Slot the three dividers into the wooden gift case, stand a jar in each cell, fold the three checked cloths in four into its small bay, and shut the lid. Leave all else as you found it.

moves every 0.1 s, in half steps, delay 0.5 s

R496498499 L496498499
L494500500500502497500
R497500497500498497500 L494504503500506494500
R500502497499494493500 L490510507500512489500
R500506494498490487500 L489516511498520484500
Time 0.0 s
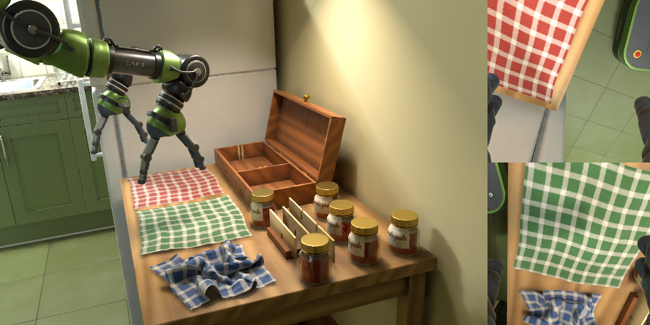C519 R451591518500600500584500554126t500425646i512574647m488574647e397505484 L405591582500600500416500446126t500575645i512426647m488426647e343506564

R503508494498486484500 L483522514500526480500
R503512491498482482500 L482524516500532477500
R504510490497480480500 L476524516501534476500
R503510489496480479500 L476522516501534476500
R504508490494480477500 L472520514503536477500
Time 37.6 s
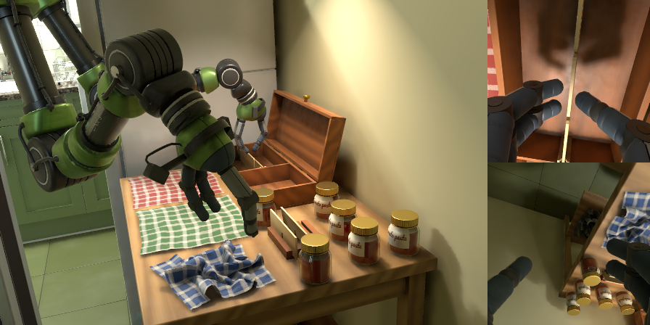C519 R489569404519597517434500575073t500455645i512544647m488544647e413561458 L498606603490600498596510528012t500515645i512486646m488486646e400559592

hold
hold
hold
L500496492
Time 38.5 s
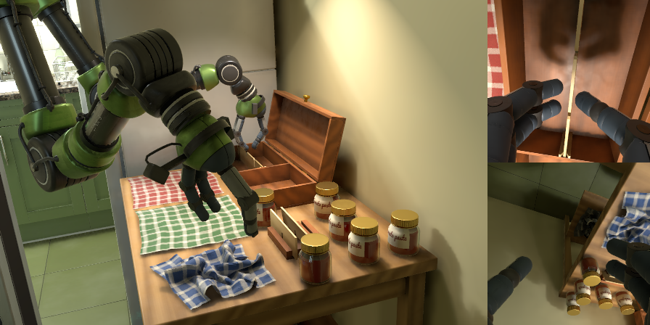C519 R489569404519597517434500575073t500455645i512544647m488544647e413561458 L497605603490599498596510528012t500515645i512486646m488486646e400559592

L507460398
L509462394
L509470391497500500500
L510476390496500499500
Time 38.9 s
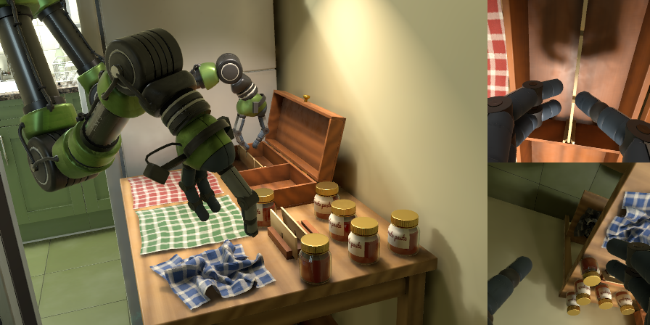C519 R489569404519597517434500575073t500455645i512544647m488544647e413561458 L498602597490599498596510528012t500515645i512486646m488486646e401558590

L510482390
L510486390494500497500
L510488387494500497500
L510492387493500499500
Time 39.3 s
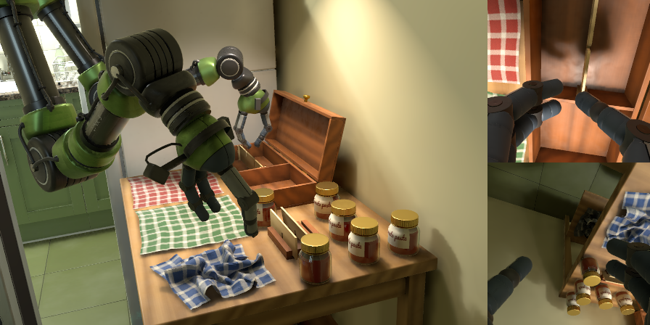C519 R489569404519597517434500575073t500455645i512544647m488544647e413561458 L500596580490600498596510528012t500515645i512486646m488486646e403557585

L510492387493500499500
L511492388493500499500
L511490388494500497500
L510490387494500497500
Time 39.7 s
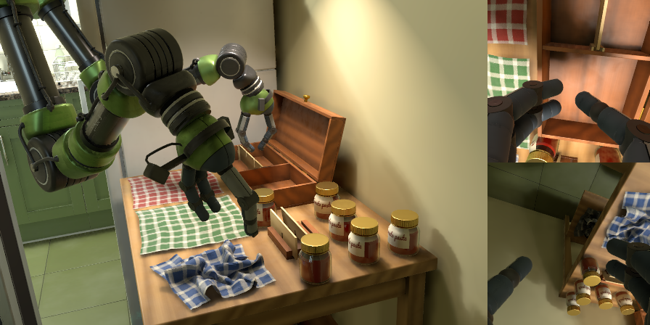C519 R489569404519597517434500575073t500455645i512544647m488544647e413561458 L502593562491600496596510528012t500515645i512486646m488486646e407555579

L510490387493500496500
L509490388
L509490388493500499500
L510490387493500499500
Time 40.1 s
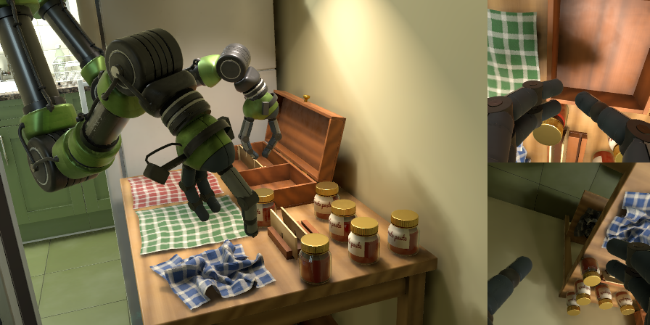C519 R489569404519597517434500575073t500455645i512544647m488544647e413561458 L504592540492599492596510527012t500515645i512486646m488486646e412550570

L511490388493500499500
L510490390494500497500
L509490399494500497500
L506492411494500497500
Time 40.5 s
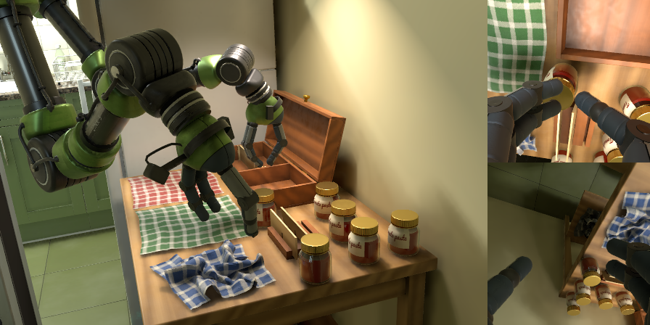C519 R489569404519597517434500575073t500455645i512544647m488544647e413561458 L506591524493599490596509527012t500515645i512486646m488486646e415547563

L505492435
L502494455497500497500
hold
hold
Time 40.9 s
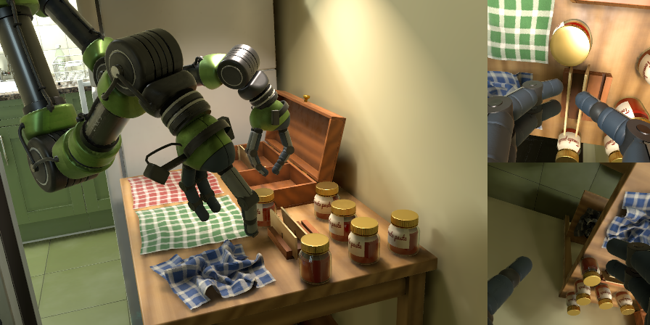C519 R489569404519597517434500575073t500455645i512544647m488544647e413561458 L508590505494599486596510527012t500515645i512486646m488486646e420539554

hold
hold
hold
R499508501e501508499 L499506501e504504499
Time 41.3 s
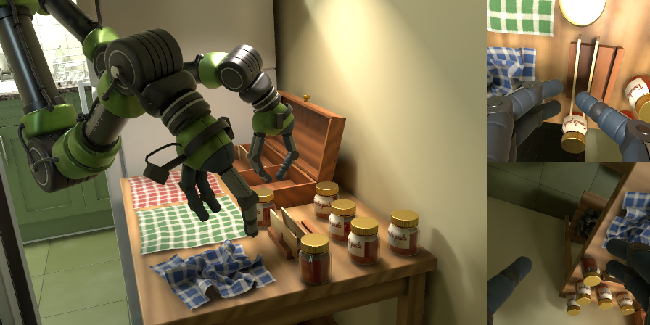C519 R489569404519597517434500575073t500455645i512544647m488544647e413561459 L509589494495599485596509527012t500515645i512486646m488486646e423531547

R499522501e501524499 L499522501e504520499
R499542501e501542499 L497542500e504536499
R499558501e499554501 L496558501e504548499
R497566500e497558503 L496566501e503552497
R496562501e499558501 L497562503e503552500
R496556501e500556500 L497558503e503552500
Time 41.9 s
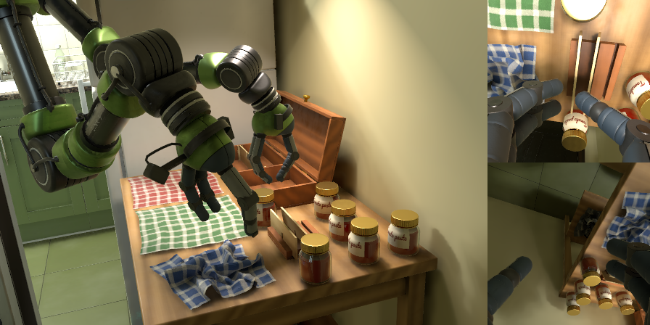C519 R489569404519597517434500575073t500455645i512544647m488544647e413561459 L509589493495599484596509526012t500515645i512486646m488486646e423531546

R497550503e501554499 L499552501e503552500
R497544503e504552496 L499544501e503552500
R499528501e507540493 L499528501e501540499
hold
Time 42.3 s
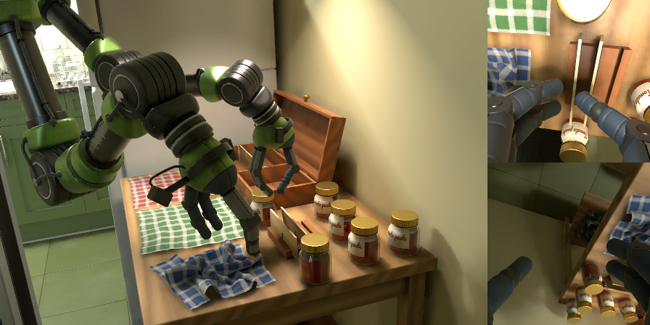C519 R489578404519597517434500575073t500455645i512544647m488544647e413569459 L509598493495599484596509526012t500515645i512486646m488486646e423538546

hold
L496498501
hold
hold
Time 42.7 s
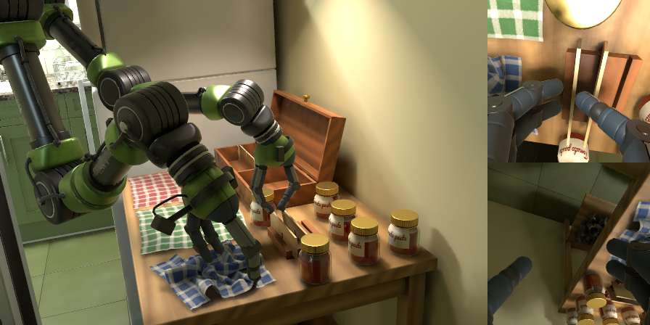C519 R489587404519597517434500575073t500455645i512544647m488544647e413578459 L509607493495599484596509526012t500515645i512486646m488486646e423547546

hold
L499502501
L501504501
L501508501
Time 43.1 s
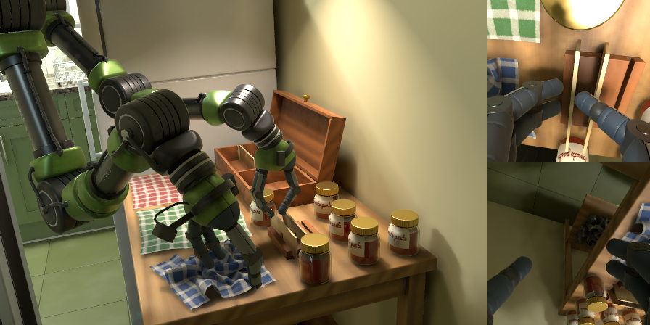C519 R489589404519597517434500575073t500455645i512544647m488544647e413581458 L509609493495599484596509526012t500515645i512486646m488486646e423550546

L503512503
L501514501
L501514501
L499514501
L499512501
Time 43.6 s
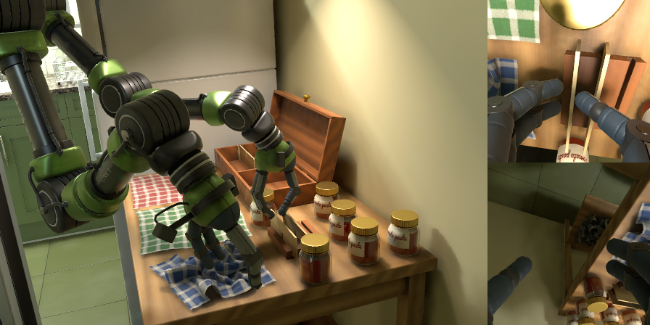C519 R489589404519597517434500575073t500455645i512544647m488544647e413581458 L510609493495599484596509526012t500515645i512486646m488486646e423550546

L496510501
L496508501
hold
L497504503499500501500
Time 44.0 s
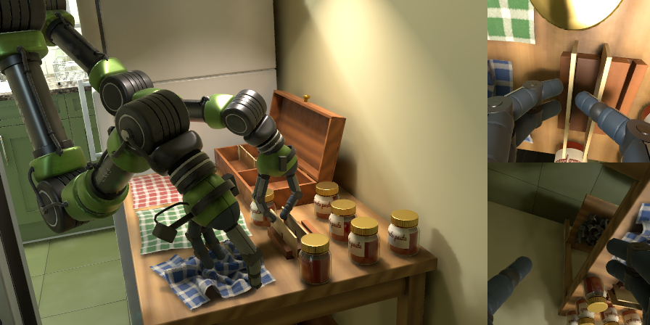C519 R489589404519597517434500575073t500455645i512544647m488544647e413581458 L510612493495599484596509526012t500515645i512486646m488486646e424549546

hold
Lt500496500i500503500m500504500
Li500504500
Lt500495500m500504500
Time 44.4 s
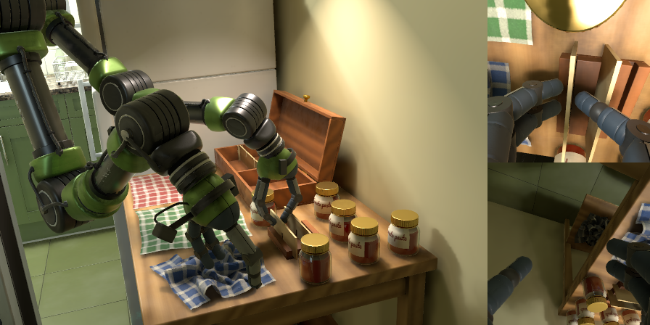C519 R489589404519597517434500575073t500455645i512544647m488544647e413581458 L510614493495599484596509526012t500515645i512486646m488486646e424549546

Lt500495500i500504500m500505500
Lt500495500i500504500
Lt500498500i500504500m500505500
Lt500495498i500503499m500504499
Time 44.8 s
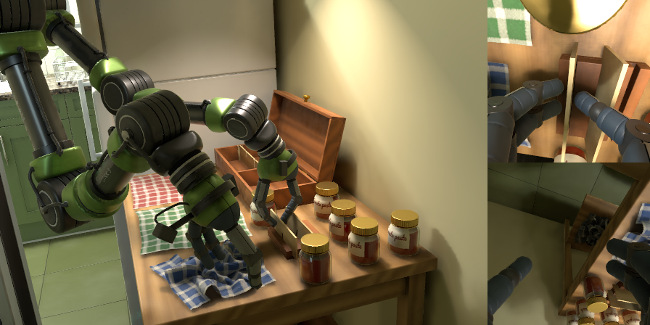C519 R489589404519597517434500575073t500455645i512544647m488544647e413581458 L510614493494599484596510526009t500513645i512487646m488487646e425549546

Lt500484491i500511494m500512494
Lt500474484i500519490m500520489
Lt500472482i500521489m500522488
Li500521489m500522488
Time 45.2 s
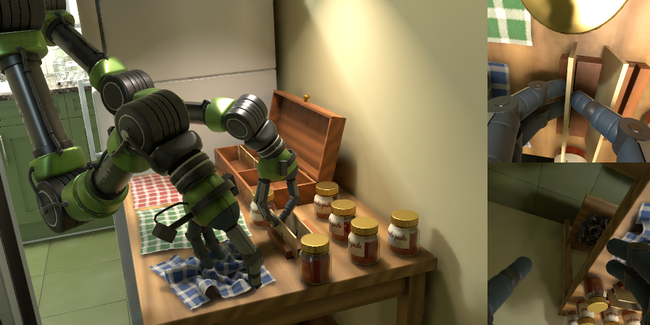C519 R489589404519597517434500575073t500455645i512544647m488544647e413581458 L510614493494598484596510526001t500509646i512491647m488491647e425549546

Lt500474484
hold
hold
R496494501 L497494500
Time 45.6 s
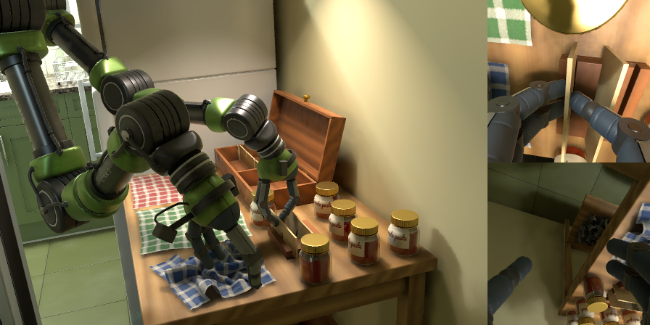C519 R489589404519597517434500575073t500455645i512544647m488544647e413581458 L510614493494598484596510526000t500507644i512492646m488492646e425549546

R496482501e501484499 L497482500e503480497
R496464501e501466499 L497464500e503462497
R499446501e503450497 L497444503e501448499
R499434501e504442496 L497434503e501442499
R499434501e504442496 L496434504e501442499
R499438501e503442497 L497438503e503440497
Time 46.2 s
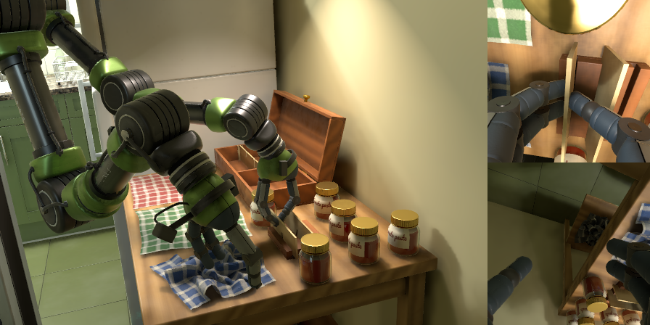C519 R489589404519597517434500575073t500455645i512544647m488544647e413581458 L510614493494598484596510526000t500507644i512492646m488492646e425549546

R499440501e503444497 L496440501e503440497
R499444501e501444499 L497444500e503440497
R496446501e500446500 L497446500e503440497
R496456501e497448503 L496456501e504438496
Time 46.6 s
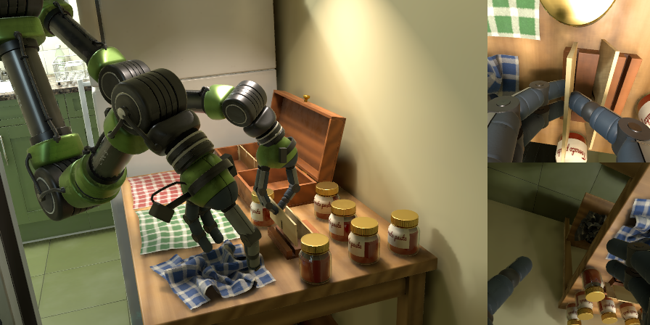C519 R489580404519597517434500575073t500455645i512544647m488544647e414575458 L510606493494599484596510526000t500507644i512492646m488492646e425543546

R496472501e496462504 L497470503e504452496
L497486503
hold
hold
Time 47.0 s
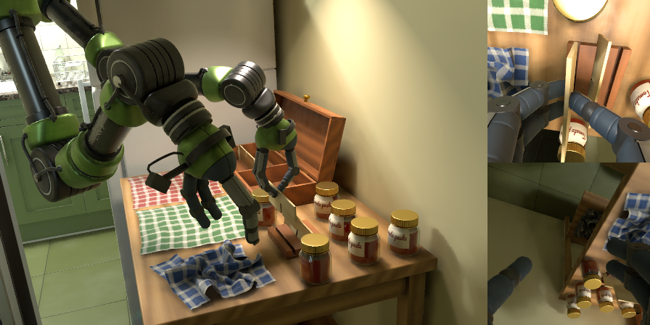C519 R489570404519597517434500575073t500455645i512544647m488544647e414563458 L510595493494598484596510526000t500507644i512492646m488492646e424531546

R499496501 Lt500475484m500523487
hold
hold
L494496509500496500500
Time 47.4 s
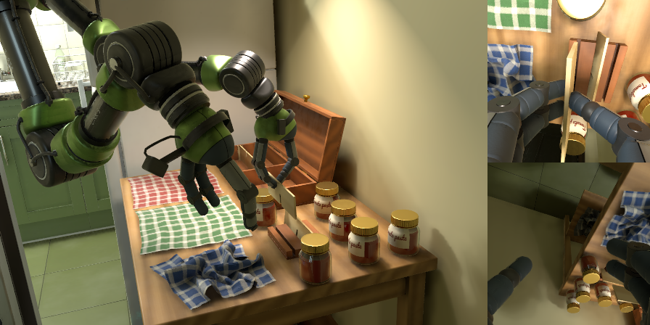C519 R488567404519597517434500575073t500455645i512544647m488544647e413559459 L510592493494598484596510526000t500507644i512492646m488492646e425526546

L493496518500494500500
L489498534500488500500
L485498550499482499500
L480498570499474499500
L476498585499468499500
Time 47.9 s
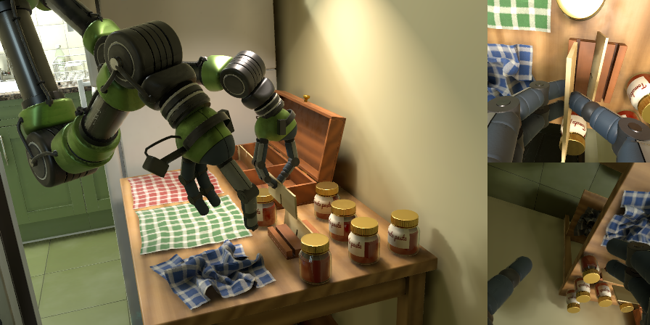C519 R489567404519597517434500575073t500455645i512544647m488544647e413558459 L510592493494598484596510526000t500507644i512492646m488492646e425526546

L473498596500464500500
L471498601500462500500
L472498604500462500500
L473498605500462500500
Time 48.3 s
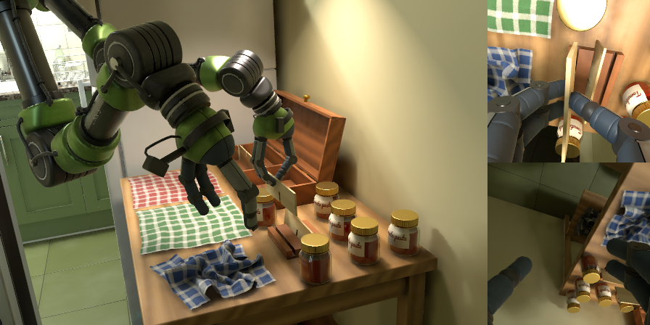C519 R489567404519597517434500575073t500455645i512544647m488544647e413558459 L509592497495598483594510532000t500507644i512492646m488492646e422530549

L472500604500462500500
L472500604500460500500
L472500604500460500500
L472498604500460500500
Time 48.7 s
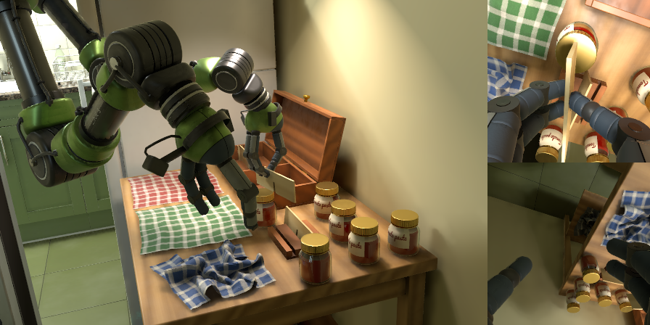C519 R489567404519597517434500575073t500455645i512544647m488544647e413558459 L506592512499598482587510549000t500507644i512492646m488492646e416540557

L473498605500462500500t500475485i500522488
L472498604500462500500
L472500604500462500500
L472500604500460500500
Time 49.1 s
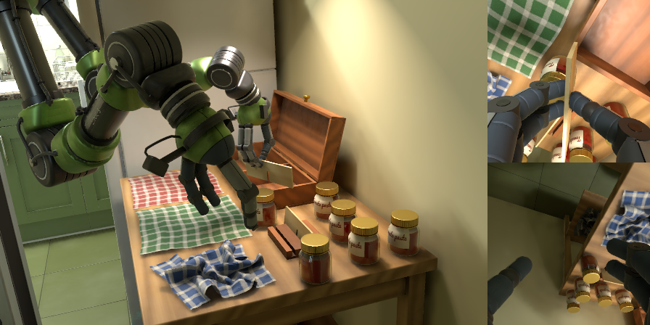C519 R489567404519597517434500575073t500455645i512544647m488544647e413558458 L502592529504598482574510567000t500507644i512492646m488492646e410548565

L473498602500460500500
L473498602500460500500
L472498604500462500500
L473498605500462500500
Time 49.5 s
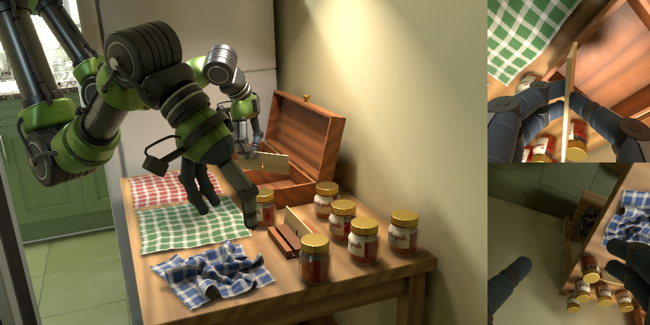C519 R489567404519597517434500575073t500455645i512544647m488544647e413558458 L498592545508598483557510581000t500507644i512492646m488492646e404553572

L472500604500460500500
L473500602500460500500
L474500601500462500500
L476500599500462500500
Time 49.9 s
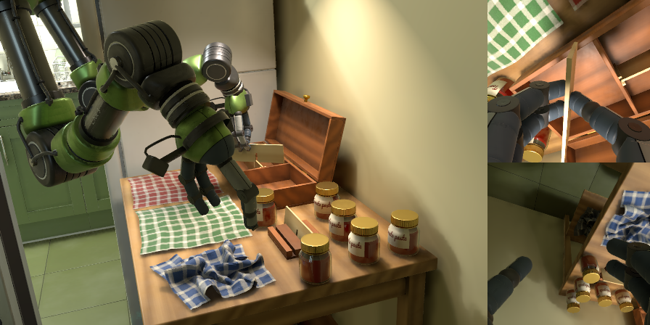C519 R489567404519597517434500575073t500455645i512544647m488544647e413558458 L494592562512598484538510592000t500507644i512492646m488492646e400556578

L478502594500464500500
L481506588499466501500
L487508579499472501500
L492512574497474500500
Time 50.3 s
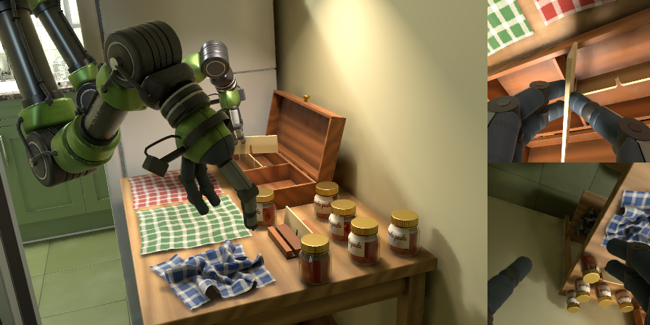C519 R489567404519597517434500575073t500455645i512544647m488544647e413558458 L490592579515598487516510598000t500507644i512492646m488492646e396558583

L498514565497478500500
L501518557499480501500t500476486m500523486
L502518547499484501500
L500520537499486501500
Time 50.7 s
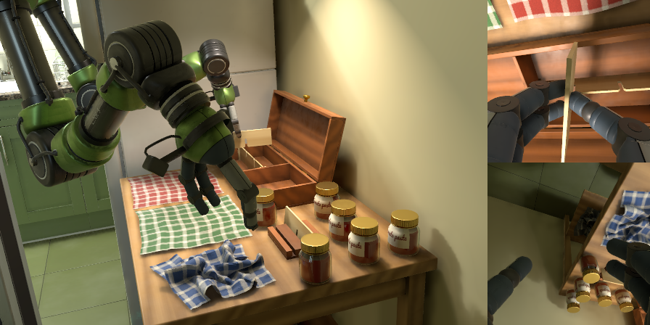C519 R489567404519597517434500575073t500455645i512544647m488544647e413558458 L486592595517598490496511599000t500507644i512492646m488492646e394559587

L499518527
L499516516
L499512510500498500500
L499508504
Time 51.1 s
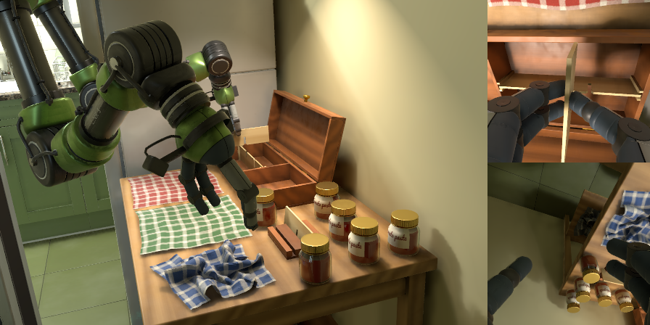C519 R489567404519597517434500575073t500455645i512544647m488544647e413558458 L486595606518598491482513598000t500507644i512492646m488493646e395558590

hold
hold
hold
L499502501
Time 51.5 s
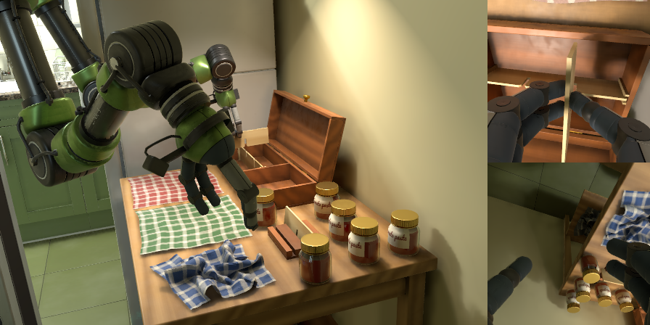C519 R489567404519597517434500575073t500455645i512544647m488544647e413558458 L486598611518598491476513596000t500507644i512492646m488493646e396558591

hold
L500504500499500501500
L500504500
L500506500
L499508501
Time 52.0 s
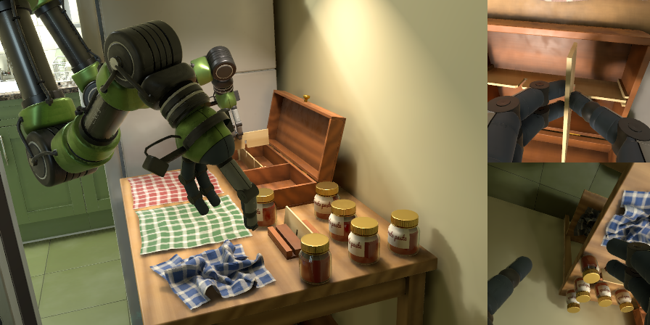C519 R489567404519597517434500575073t500455645i512544647m488544647e413558458 L487599611518598491476513596000t500507644i512492646m488493646e396558591

L497510500
L497510500
L497512500
L499512501
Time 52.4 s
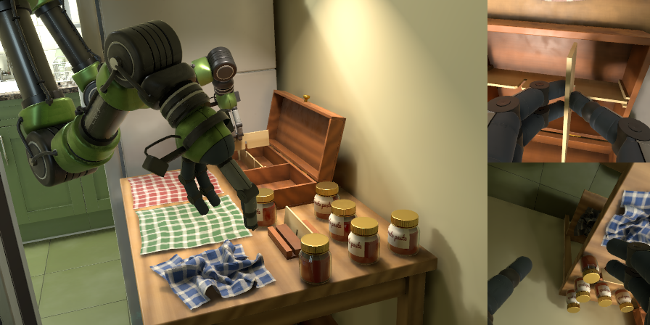C519 R489567404519597517434500575073t500455645i512544647m488544647e413558458 L487600611517598491476513596000t500507644i512492646m488493646e397558592

L499512501
L499512501
L499510501
L496508501
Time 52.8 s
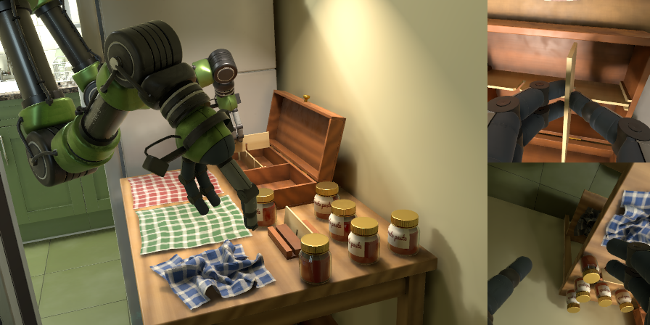C519 R489567404519597517434500575073t500455645i512544647m488544647e413558458 L487602611517598491475513596000t500507644i512492646m488493646e397558591

hold
L499504501499500501500
L499504501
hold
